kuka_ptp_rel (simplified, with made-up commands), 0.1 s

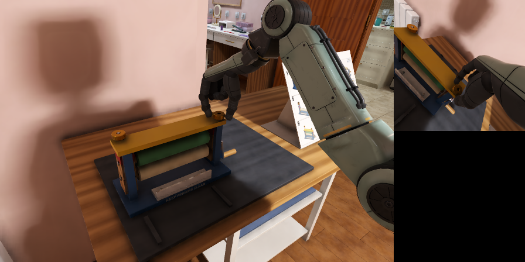R joints 3 19 114 11 -96 -13, 656 26 197, 0 0 -100, 97 25 0, 15, tips 9 32 149, 32 79 150, 8 54 80, -13 51 72. Torso joints 688. Base. Camera 219 388 474, 71 -48 -51, -55 -84 2

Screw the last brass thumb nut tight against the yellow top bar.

GRIP(2.7)
SET_thumb({thumb_x 2.9, thumb_y 2.6, thumb_z 0.0})
SET_index({index_x -0.4, index_y -1.8, index_z -0.9})
